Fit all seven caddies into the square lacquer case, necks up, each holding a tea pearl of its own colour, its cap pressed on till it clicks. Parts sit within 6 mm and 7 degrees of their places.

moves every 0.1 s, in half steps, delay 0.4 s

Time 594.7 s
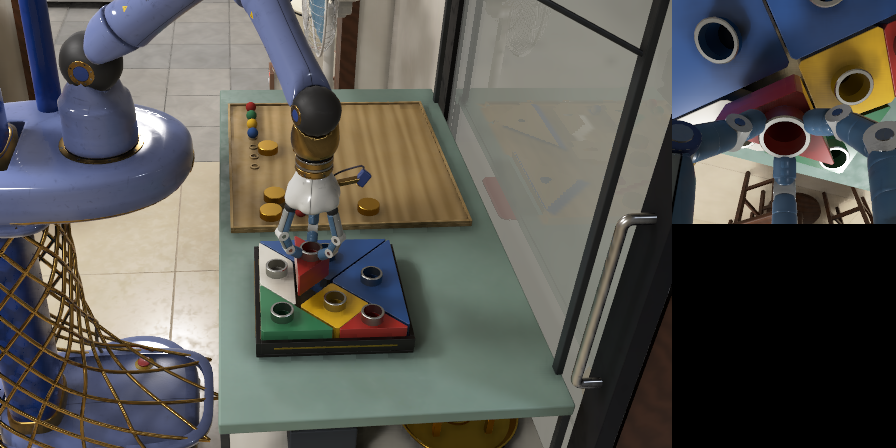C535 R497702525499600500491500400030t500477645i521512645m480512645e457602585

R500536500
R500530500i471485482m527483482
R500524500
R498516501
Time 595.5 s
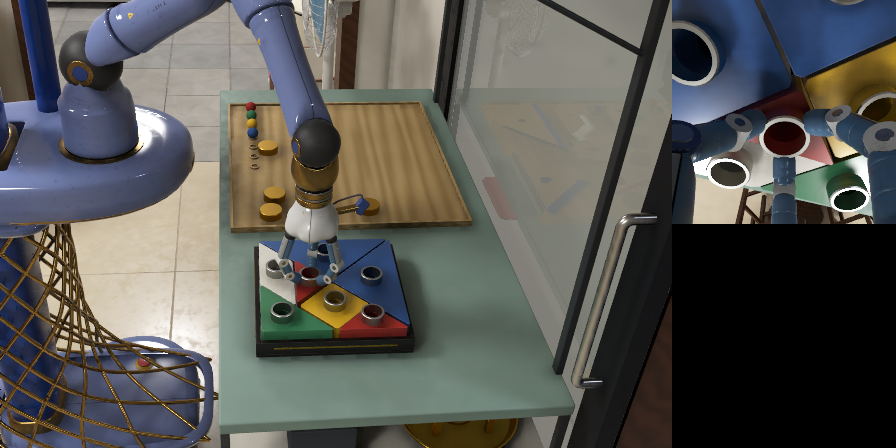C535 R497716525499600500491500400030t500477645i520512645m480512645e462608583

hold
Rt500517492i478488488m522487488
R500502500t500506498i492496497m508495497
Rt500499500i500500501m499500500
Rt500499500i501501500m499500500
R500498500t500499500i501501500m499501500
R500488500t500498500i501501500m499501500
R499476503t500495500i504502500m495503500
R498464513500498500500t500494500i505502500m495503500
R497458530500494500500t500497501i503501501m497502501e483472531
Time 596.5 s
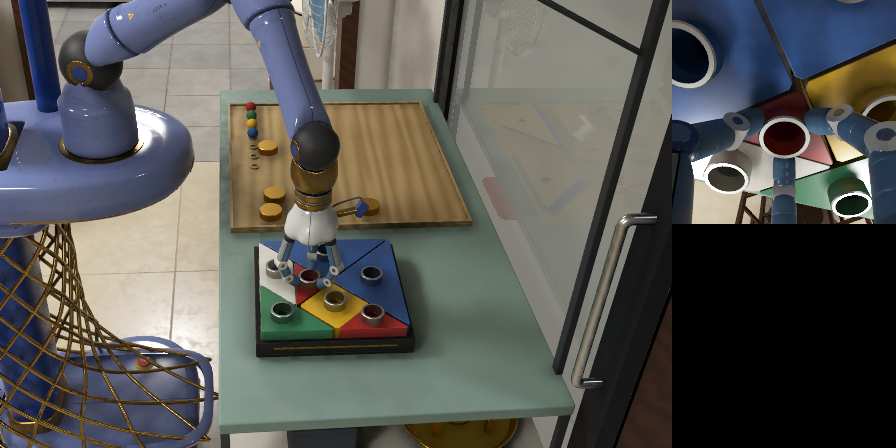C535 R497716525499600500492500400034t500475646i522513646m478513646e462608582

R495464561500486500500t500499501e477464546
R494478589502478499500i501500501m499500501e472460554
R492492604500470500500t500499500
R490502609500466500500
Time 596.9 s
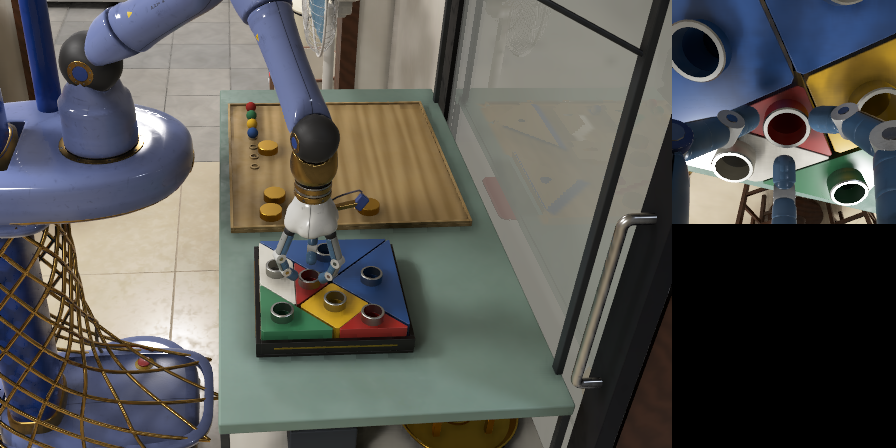C535 R496712526499600500492500400043t500470646i525515646m474515646e460606584

R491508613500464500500
R492512614503464501500
R491516613503468501500
R491520611501472502500
